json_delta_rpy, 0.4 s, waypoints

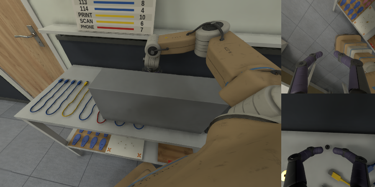R 543 -482 53, 47 -48 -74, -72 -70 0, 23, tips 0 -20 130, 0 19 131. L 318 410 223, 0 0 -100, 0 -100 0, 30, tips 0 24 146, 0 -23 147. Base. Head -37 46. Camera 94 -48 479, 56 -41 -72, -60 -80 0

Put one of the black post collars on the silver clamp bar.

{"right": {"position": {"x": 16.0, "y": -13.6, "z": -47.4}, "rotation": {"roll": 0.1, "pitch": -0.5, "yaw": -0.2}, "thumb": {"thumb_x": 0.0, "thumb_y": -0.1, "thumb_z": 0.0}, "index": {"index_x": 0.0, "index_y": -0.4, "index_z": -0.1}}, "left": {"position": {"x": 0.1, "y": 0.1, "z": -0.1}, "index": {"index_x": 0.0, "index_y": -0.3, "index_z": 0.1}}, "head": {"pan": 0.1, "tilt": -0.1}}
